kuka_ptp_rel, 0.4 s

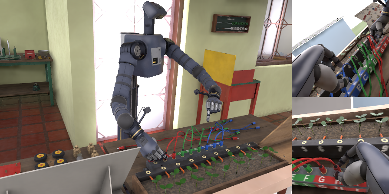R joints 10 32 39 71 60 -63 5, 530 -578 59, 45 54 -71, 77 -64 0, 1, tips 15 34 124, 16 58 125, 7 44 71, -10 40 63, -21 39 57. L joints 62 -4 -76 52 123 -22 -68, 599 -255 143, 17 -60 -78, -21 75 -62, 15, tips 15 -26 124, 15 -68 125, 7 -44 74, -10 -40 66, -22 -39 60. Torso joints 719. Base. Camera 919 -1349 611, -51 80 -32, 83 55 4

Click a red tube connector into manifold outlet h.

R: PTP_REL {A1 -0.19, A2 -0.36, A3 0.33, A4 -0.44, A5 0.60, A6 0.75, A7 -1.34}
R: GRIP(0.0)
R: SET_thumb({thumb_x 1.8, thumb_y 14.0, thumb_z -7.3})
R: SET_index({index_x 2.2, index_y -13.6, index_z -8.2})
R: SET_middle({middle_x 0.1, middle_y 0.1, middle_z -3.9})
R: SET_ring({ring_x 0.1, ring_y 0.9, ring_z -3.8})
R: SET_little({little_x -0.5, little_y 0.9, little_z -3.7})
L: PTP_REL {A1 0.00, A2 -0.04, A3 0.02, A4 -0.07, A5 0.01, A6 -0.03, A7 -0.03}
L: GRIP(15.5)
